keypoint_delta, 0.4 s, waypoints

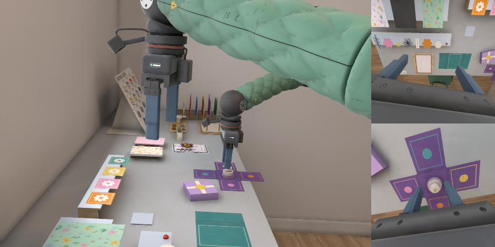R 166 439 1124, -1 100 0, 0 0 100, 50. L -31 165 595, 0 100 0, 21 0 98, 110. Base. Camera 490, 1 27 96, 100 -6 0

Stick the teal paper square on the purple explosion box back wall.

R422457485501500492501500508 L499501499 B500500500
